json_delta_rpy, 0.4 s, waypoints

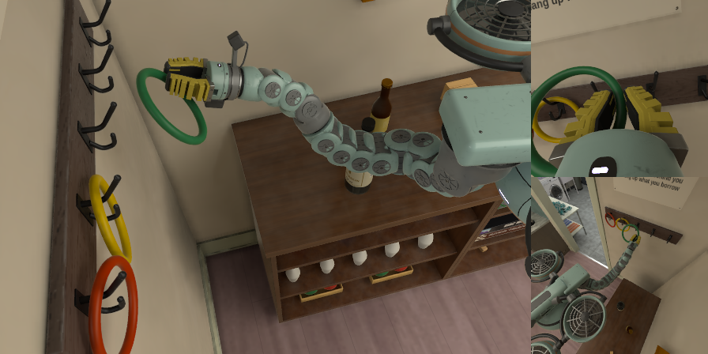R 797 -119 730, 91 18 37, 20 -98 -1, 11. Camera 617 497 1262, 3 -58 -81, -100 4 -7

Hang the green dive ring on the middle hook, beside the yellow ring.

{"arm": {"position": {"x": 66.6, "y": 11.0, "z": -8.7}, "rotation": {"roll": 0.0, "pitch": -3.2, "yaw": -0.7}, "grip": 0.06}}
